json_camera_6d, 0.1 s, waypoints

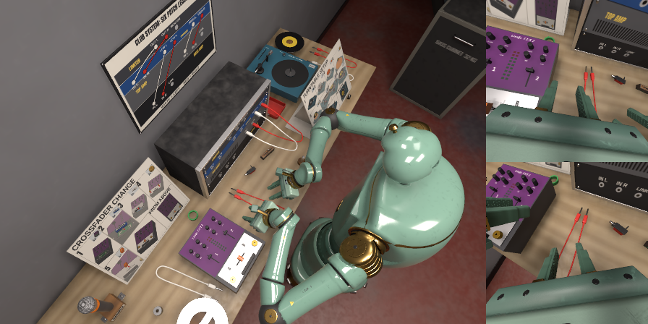R 117 125 1241, -61 42 67, -11 -88 45, 34. L 23 201 1182, -58 3 81, 52 -76 40, 36. Base. Camera 1298, 0 -46 -89
{"right": {"position": [0.117, 0.125, 1.241], "rotation": [-0.781, -0.204, -0.590, -0.112, -0.884, 0.454], "gripper": 0.034}, "left": {"position": [0.023, 0.201, 1.182], "rotation": [-0.626, -0.654, -0.424, 0.522, -0.756, 0.396], "gripper": 0.036}, "base": [0.000, 0.000, 0.000]}

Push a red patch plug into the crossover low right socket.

{"right": {"position": [0.105, 0.124, 1.250], "rotation": [-0.780, -0.270, -0.565, -0.021, -0.891, 0.454], "gripper": 0.037}, "left": {"position": [0.022, 0.201, 1.182], "rotation": [-0.626, -0.655, -0.424, 0.522, -0.756, 0.395], "gripper": 0.036}, "base": [0.000, 0.000, 0.000]}
